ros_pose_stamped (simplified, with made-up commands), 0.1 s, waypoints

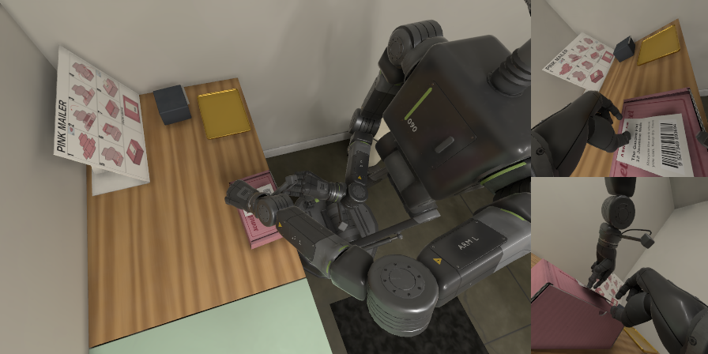R 371 -51 903, 76 -40 -51, 49 -16 86, 6, tips 15 31 124, 16 61 125, 6 44 74, -10 40 66, -21 39 60. L 507 -65 893, 7 -12 -99, -55 82 -14, 15, tips 17 -26 125, 15 -67 125, 6 -44 75, -10 -40 66, -22 -39 59. Base. Camera 561 227 1665, -17 -40 -90, -96 29 6
right_pose: {position: {x: 0.3708, y: -0.0509, z: 0.9030}, orientation: {x: 0.724, y: 0.480, z: 0.239, w: 0.434}}
right_gripper: {position: 0.0062}
right_thumb: {thumb_x: 0.0145, thumb_y: 0.0314, thumb_z: 0.1242}
right_index: {index_x: 0.0155, index_y: 0.0614, index_z: 0.1255}
right_middle: {middle_x: 0.0065, middle_y: 0.0438, middle_z: 0.0737}
right_ring: {ring_x: -0.0099, ring_y: 0.0401, ring_z: 0.0657}
right_little: {little_x: -0.0214, little_y: 0.0392, little_z: 0.0595}
left_pose: {position: {x: 0.5070, y: -0.0653, z: 0.8931}, orientation: {x: -0.292, y: 0.954, z: -0.069, w: 0.014}}
left_gripper: {position: 0.0148}
left_thumb: {thumb_x: 0.0169, thumb_y: -0.0258, thumb_z: 0.1246}
left_index: {index_x: 0.0151, index_y: -0.0672, index_z: 0.1250}
left_middle: {middle_x: 0.0060, middle_y: -0.0439, middle_z: 0.0746}
left_ring: {ring_x: -0.0100, ring_y: -0.0400, ring_z: 0.0660}
left_little: {little_x: -0.0215, little_y: -0.0389, little_z: 0.0595}
base: {forward: 0.0000, left: 0.0000, turn_left: 0.000}

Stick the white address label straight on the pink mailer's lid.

right_pose: {position: {x: 0.3629, y: -0.0542, z: 0.8868}, orientation: {x: 0.685, y: 0.534, z: 0.286, w: 0.404}}
right_thumb: {thumb_x: 0.0148, thumb_y: 0.0311, thumb_z: 0.1241}
right_index: {index_x: 0.0160, index_y: 0.0615, index_z: 0.1255}
right_middle: {middle_x: 0.0064, middle_y: 0.0439, middle_z: 0.0733}
right_ring: {ring_x: -0.0099, ring_y: 0.0407, ring_z: 0.0658}
right_little: {little_x: -0.0210, little_y: 0.0395, little_z: 0.0587}
left_pose: {position: {x: 0.5085, y: -0.0624, z: 0.8815}, orientation: {x: -0.289, y: 0.955, z: -0.065, w: 0.017}}
left_gripper: {position: 0.0164}
left_thumb: {thumb_x: 0.0039, thumb_y: -0.0248, thumb_z: 0.1236}
left_index: {index_x: 0.0148, index_y: -0.0677, index_z: 0.1251}
left_middle: {middle_x: 0.0068, middle_y: -0.0438, middle_z: 0.0741}
left_ring: {ring_x: -0.0100, ring_y: -0.0401, ring_z: 0.0665}
left_little: {little_x: -0.0211, little_y: -0.0392, little_z: 0.0601}
base: {forward: 0.0001, left: 0.0003, turn_left: 0.000}
